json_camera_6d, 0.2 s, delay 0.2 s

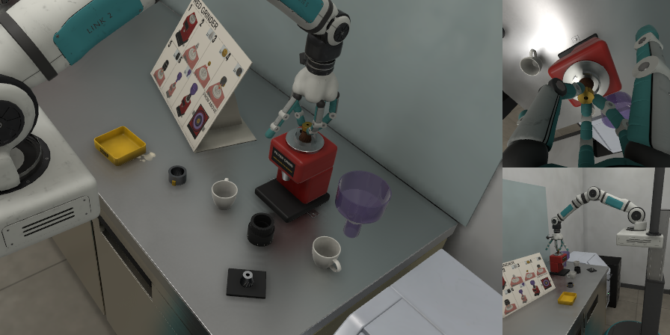R 132 -100 1257, -9 75 66, 74 49 -46, 19, tips 0 -17 147, 99 -32 141, 10 14 146, -10 14 147, -101 -33 140. Base. Camera 975, 9 -75 -66
{"arm": {"position": [0.132, -0.100, 1.257], "rotation": [0.668, -0.445, 0.597, 0.739, 0.494, -0.458], "gripper": 0.019, "thumb": [0.000, -0.017, 0.147], "index": [0.099, -0.032, 0.141], "middle": [0.010, 0.014, 0.146], "ring": [-0.010, 0.014, 0.147], "little": [-0.101, -0.033, 0.140]}, "base": [0.000, 0.000, 0.000]}

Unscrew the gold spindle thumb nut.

{"arm": {"position": [0.132, -0.100, 1.257], "rotation": [-0.104, -0.665, 0.740, 0.990, -0.001, 0.139], "gripper": 0.004, "thumb": [0.000, -0.001, 0.137], "index": [0.099, -0.032, 0.140], "middle": [0.002, 0.001, 0.138], "ring": [-0.002, 0.001, 0.138], "little": [-0.098, -0.032, 0.141]}, "base": [0.000, 0.000, -0.001]}
